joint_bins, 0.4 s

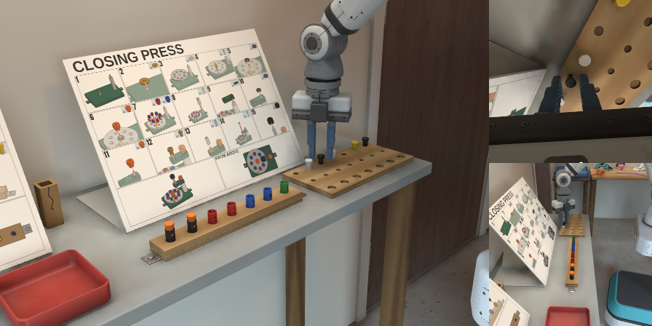R joints -21 31 104 0 45 64, 554 185 30, 1 0 -100, -69 -72 0, 24. Torso joints 398. Camera -276 777 424, 83 -42 -38, -46 -89 -3

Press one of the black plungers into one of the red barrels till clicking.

128 128 128 128 128 128 0 128
